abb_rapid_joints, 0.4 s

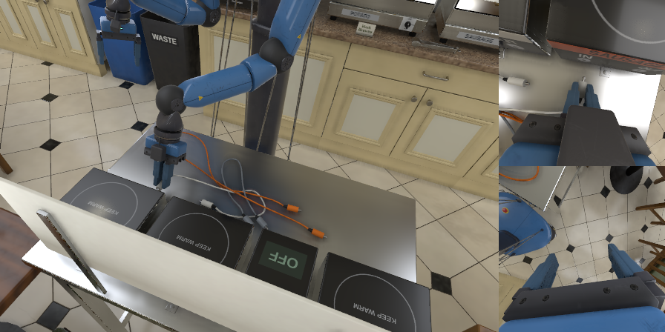R joints 18 -14 135 0 -108 106, 353 -306 184, 20 -7 -98, 81 -55 20, 94. L joints -23 14 75 -15 -69 38, 575 61 44, 42 8 -91, 21 -98 1, 15. Torso joints 809. Base. Camera 916 510 680, -60 -33 -73, -54 84 7
T_ROB_R: MoveAbsJ [18.5,-13.9,134.5,0.1,-108.3,105.7], vmax, fine, tool0;
T_ROB_R: g_MoveTo 94.0;
T_ROB_L: MoveAbsJ [-23.3,13.5,75.5,-14.9,-68.6,38.3], vmax, fine, tool0;
T_ROB_L: g_MoveTo 14.6;
Set_torso [808.8];
Set_base [0.0,0.0,0.0];

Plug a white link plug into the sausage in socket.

T_ROB_L: MoveAbsJ [-21.4,15.9,72.3,-14.3,-67.3,36.5], vmax, fine, tool0;
T_ROB_L: g_MoveTo 0.0;
Set_base [0.0,-0.1,0.0];
